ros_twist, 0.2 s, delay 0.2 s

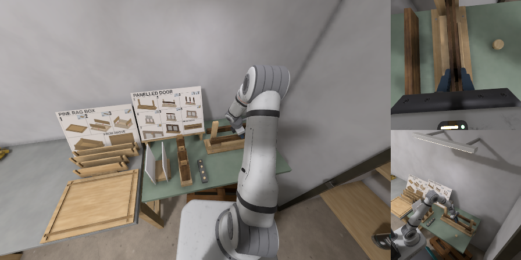R 596 -124 95, 11 -45 -89, -97 -25 0, 22. Base. Camera 2 154 766, 68 4 -73, 6 -100 0

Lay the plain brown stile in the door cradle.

twist: {linear: {x: 0.001, y: 0.001, z: -0.017}, angular: {x: -0.05, y: -0.01, z: 0.00}}
gripper: {position: 0.000}
cmd_vel: {linear: {x: 0.000, y: 0.000}, angular: {z: 0.00}}
